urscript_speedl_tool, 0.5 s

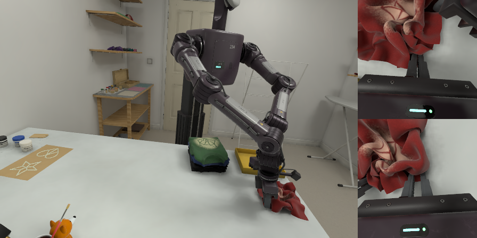R 388 532 569, 18 98 0, -25 5 -97, 13. L 414 532 682, 2 97 -23, -100 0 -9, 2. Base. Camera 548, 2 34 94, 100 -7 0

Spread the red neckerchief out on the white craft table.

speedl(in_tool([-0.002, 0.014, 0.000, 0.00, 0.00, 0.00]), a=5) # right
rq_move(200) # right
speedl(in_tool([0.000, 0.000, 0.000, 0.00, 0.00, 0.00]), a=5) # left
rq_move(245) # left
set_base([0.000, 0.000, 0.000])
